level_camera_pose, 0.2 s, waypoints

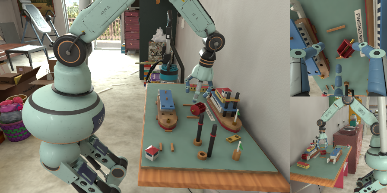R 239 348 786, -11 98 13, 66 17 -73, 75, tips 0 -46 147, 39 23 147, -39 23 147. Base. Camera 451, 1 42 91, 100 -1 0
R560587447489598513566517427075t500500500i500500500m500500500 B500500500

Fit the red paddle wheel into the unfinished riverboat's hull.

R562589445489598514563518425075t500500501
